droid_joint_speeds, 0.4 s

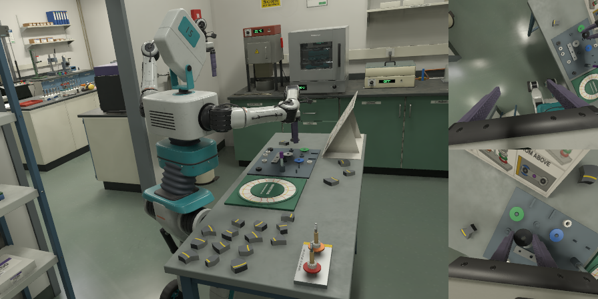R joints 83 24 -74 58 -104 97 80, 607 -209 914, 2 0 -100, -75 -66 -1, 49. L joints 157 24 -137 66 -34 107 -155, 438 243 1277, 0 0 -100, 0 -100 0, 128. Torso joints 346. Base. Camera -933 -1236 1519, 66 67 -32, 69 -72 -10

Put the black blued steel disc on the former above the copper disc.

[-0.10, 0.93, 0.15, 1.03, 0.19, 0.17, 0.10, 0.68, 0.00, 0.00, 0.00, 0.00, 0.00, 0.00, 0.00, 0.00, 0.000, 0.000, 0.000, 0.000]
